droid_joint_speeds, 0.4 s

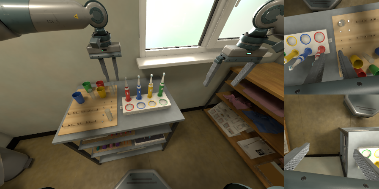R joints 110 65 -85 112 -72 108 -129, 498 -387 1039, 0 0 -100, 0 100 0, 128. L joints 118 34 -100 104 -66 90 -101, 559 148 1033, 0 0 -100, -18 98 0, 38. Torso joints 594. Base. Camera 137 -2 1322, 71 -1 -70, -2 -100 0

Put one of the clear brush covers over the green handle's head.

[0.00, 0.00, 0.00, 0.00, 0.00, 0.00, 0.00, 0.00, -0.06, 0.30, -0.12, 0.68, -0.19, -0.22, 0.33, 0.67, 0.002, 0.000, 0.000, 0.000]
